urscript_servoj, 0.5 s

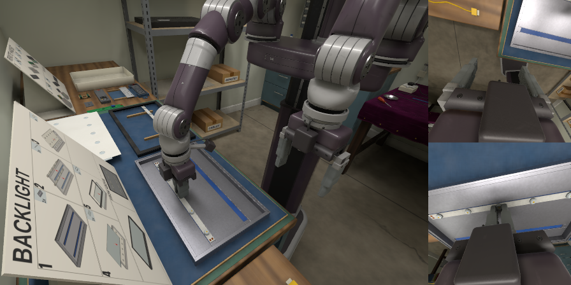R joints -9 87 5 47 2 45 23, 561 -103 850, -7 1 -100, -26 -96 1, 12. L joints -5 37 24 93 -2 26 -8, 464 158 1011, 0 2 -100, -26 -97 -2, 94. Torso joints 864. Base. Camera 841 212 1306, -66 -50 -57, -63 78 5
servoj([-0.1611, 1.5143, 0.0936, 0.8172, 0.0303, 0.7776, 0.4068]) # right
rq_move(223) # right
servoj([-0.0858, 0.6425, 0.4119, 1.6267, -0.0366, 0.4563, -0.1445]) # left
rq_move(0) # left
set_torso([0.864])
set_base([0.000, 0.000, 0.0000])

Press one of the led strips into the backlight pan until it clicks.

servoj([-0.1539, 1.5730, 0.0736, 0.7618, 0.0500, 0.7957, 0.3856]) # right
rq_move(235) # right
servoj([-0.0856, 0.6523, 0.4076, 1.6150, -0.0358, 0.4649, -0.1457]) # left
set_base([0.000, 0.000, 0.0002])
